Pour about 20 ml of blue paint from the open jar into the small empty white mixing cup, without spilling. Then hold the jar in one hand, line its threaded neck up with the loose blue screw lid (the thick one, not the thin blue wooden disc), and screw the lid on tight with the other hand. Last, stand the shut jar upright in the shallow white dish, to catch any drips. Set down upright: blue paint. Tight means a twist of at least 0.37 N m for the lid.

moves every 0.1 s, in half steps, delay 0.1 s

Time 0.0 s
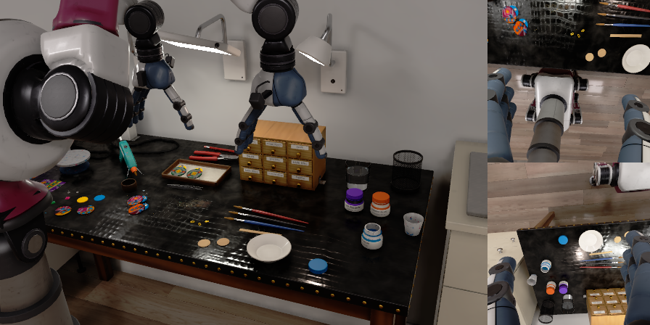C527 R507596453500600500408500539126t500425645i523574647m500574647r477574647e447485458 L439606518500600500592500461126t500576645i523426647m500426647r477426647e367516521

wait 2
R501502503502502501500
R503506509504506501500
R506510515508508501500e513504504
R508512520512512502500e517506506
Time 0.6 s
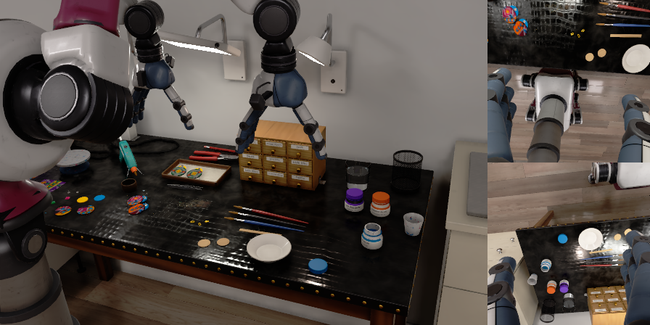C527 R507597455500600503409498542126t500425645i523574647m500574647r477574647e449486459 L439606518500600500592500461126t500576645i523426647m500426647r477426647e367515521

R511516523514516503500e524508504
R516518527516520503500e530510504
R523520531518522502500e536510506
R528524535523526501500e540514505
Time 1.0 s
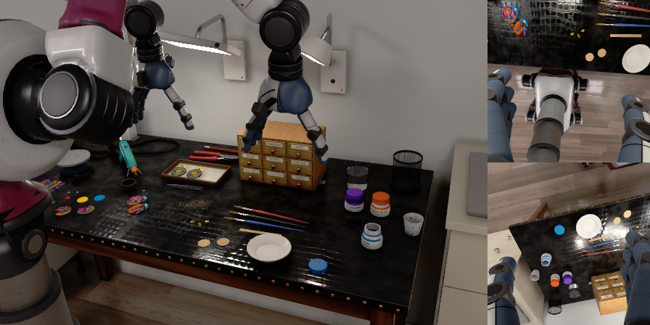C527 R510600460499599513415492552126t500425645i523574647m500574647r477574647e453487459 L439606518500600500592500461126t500576645i523426647m500426647r477426647e367516521

R534526537525530502500e545516504
R540526537525534502500e549520504
R547526535527538501500e554522503
R552530532530540499500e556526502
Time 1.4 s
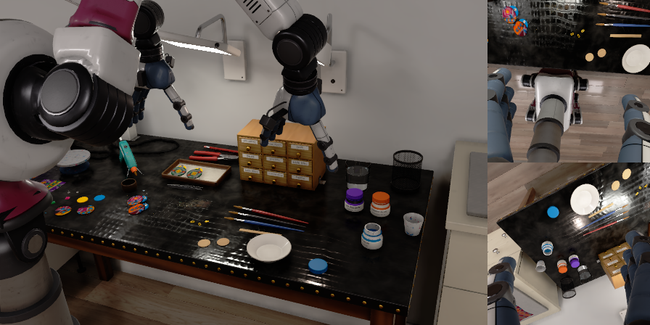C527 R518606468502596529429481568126t500425645i523574647m500574647r477574647e462491461 L439606518500600500592500461126t500576645i523426647m500426647r477426647e367515521

R559534532530542499500e561530501
R560540535531546502500e566536499
R552546539533546503500e566540497
R540552549536544506500
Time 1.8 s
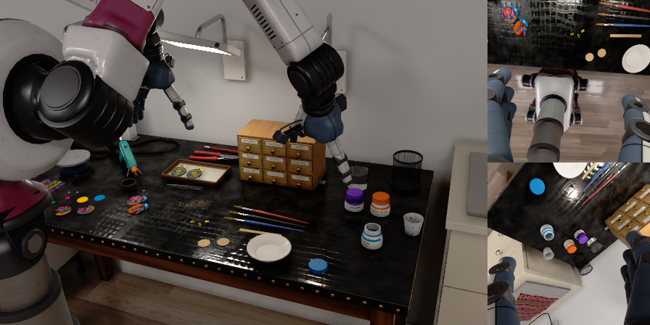C527 R530614476514587547454464581126t500425645i523574647m500574647r477574647e475498461 L439606518500600500592500461126t500576645i523426647m500426647r477426647e367515521

R522558566543542510500
R501564587547542516500e573560489
R478560604552540522500e573562482
R465544613554540527500e568564479
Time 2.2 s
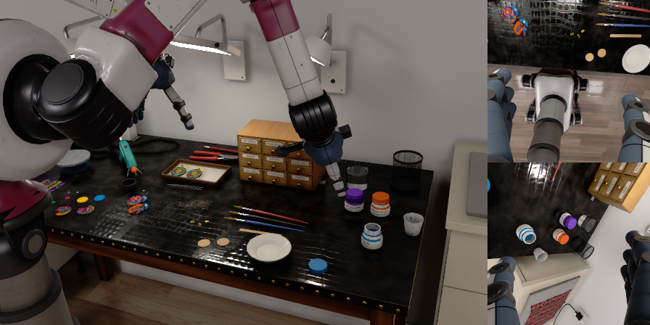C527 R534626492524571566483436575126t500425645i523574647m500574647r477574647e490509460 L439606518500600500592500461126t500576645i523426647m500426647r477426647e367515521

R462526607552544526500e563562475
R470512595548548527500e559562469
R485502577544554527500e556562466
R501496559539558528500e553562461
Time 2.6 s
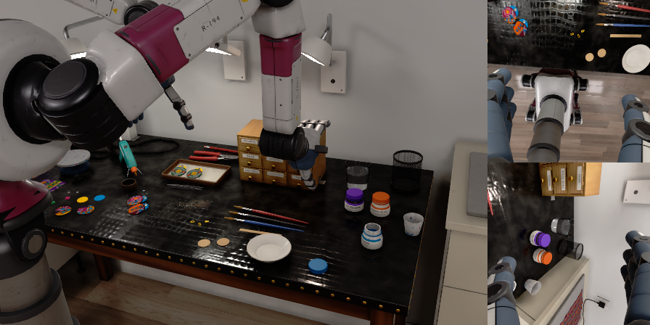C527 R528631515541548578524412542126t500425645i523574647m500574647r477574647e506525453 L439606518500600500592500461126t500576645i523426647m500426647r477426647e367516521

R511492542534562530500e547558459
R520490523527564532500e542554455
R525490506520564534500e540552450
R531490489516562535500e537548445
